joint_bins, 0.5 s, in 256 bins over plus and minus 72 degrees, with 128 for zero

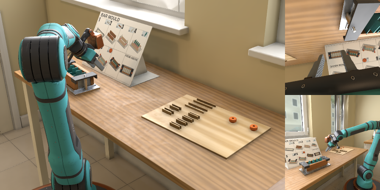R joints -67 -26 131 -37 52 66, 324 344 918, 61 21 -77, -33 95 0, 46. Camera -246 -1209 1561, 41 80 -43, 88 -47 -3

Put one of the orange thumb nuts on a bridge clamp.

163 123 128 173 123 51 107
